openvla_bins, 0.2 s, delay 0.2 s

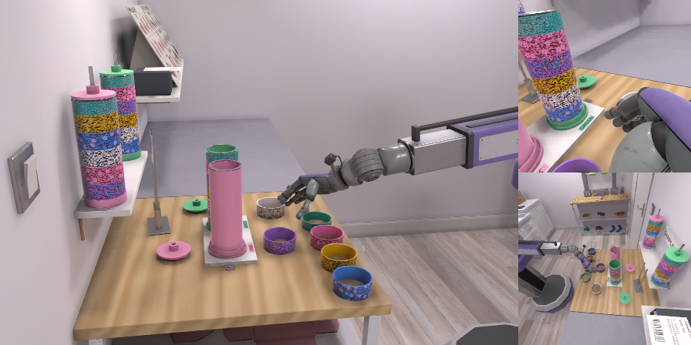R 84 88 1255, -65 76 0, -38 -33 86, 93, tips 14 -7 122, 21 101 120, 4 102 123, -13 103 120, -28 100 99. Base. Camera 611, 0 -94 -34

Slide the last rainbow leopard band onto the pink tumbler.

129 129 127 128 128 128 255 128 128 128 128 128 128 128 128 128 128 128 128 128 128 128 128 128 128
